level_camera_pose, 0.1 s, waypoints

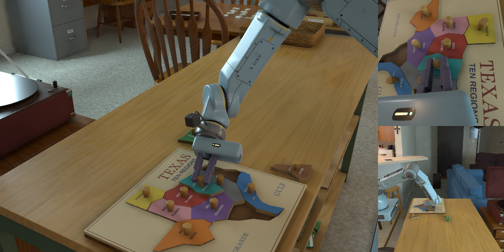R 18 487 692, -28 55 -79, -94 0 34, 14. Base. Camera 530, 0 47 88, 100 0 0
R504622423472555421406500534014 B500500500

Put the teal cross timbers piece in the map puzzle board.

R504622423471554421406500535000
